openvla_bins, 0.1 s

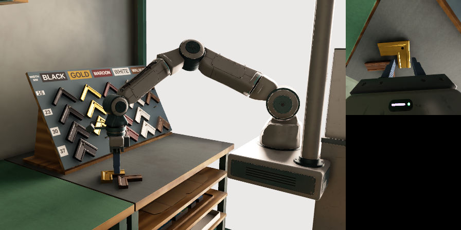R -199 186 1163, -2 98 20, -21 -20 96, 46. Camera 449, 1 -98 -20

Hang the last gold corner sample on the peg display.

128 131 129 128 128 128 106
